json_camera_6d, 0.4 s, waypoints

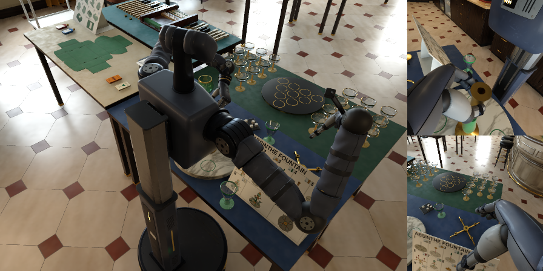R 402 -27 999, -36 36 86, 74 -46 50, 96, tips 15 -12 123, 21 106 124, 4 106 125, -13 107 122, -28 104 102. L 35 -131 1418, -63 74 24, -48 -61 63, 21, tips 15 -28 124, 24 -64 125, 6 -64 125, -11 -42 56, -22 -41 51. Base. Camera 1193, 2 -72 -70
{"right": {"position": [0.402, -0.027, 0.999], "rotation": [-0.576, -0.811, 0.102, 0.736, -0.460, 0.496], "gripper": 0.096, "thumb": [0.015, -0.012, 0.123], "index": [0.021, 0.106, 0.124], "middle": [0.004, 0.106, 0.125], "ring": [-0.013, 0.107, 0.122], "little": [-0.028, 0.104, 0.102]}, "left": {"position": [0.035, -0.131, 1.418], "rotation": [-0.614, -0.275, -0.740, -0.480, -0.614, 0.627], "gripper": 0.021, "thumb": [0.015, -0.028, 0.124], "index": [0.024, -0.064, 0.125], "middle": [0.006, -0.064, 0.125], "ring": [-0.011, -0.042, 0.056], "little": [-0.022, -0.041, 0.051]}, "base": [0.000, 0.000, 0.000]}

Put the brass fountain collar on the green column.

{"right": {"position": [0.402, -0.026, 0.999], "rotation": [-0.576, -0.811, 0.102, 0.736, -0.461, 0.496], "gripper": 0.096, "thumb": [0.015, -0.012, 0.123], "index": [0.021, 0.106, 0.124], "middle": [0.004, 0.106, 0.125], "ring": [-0.013, 0.107, 0.122], "little": [-0.028, 0.104, 0.102]}, "left": {"position": [0.035, -0.103, 1.444], "rotation": [-0.612, -0.276, -0.741, -0.481, -0.614, 0.626], "gripper": 0.006, "thumb": [0.016, -0.043, 0.120], "index": [0.023, -0.057, 0.123], "middle": [0.006, -0.057, 0.123], "ring": [-0.011, -0.043, 0.055], "little": [-0.022, -0.041, 0.051]}, "base": [0.000, 0.000, 0.000]}
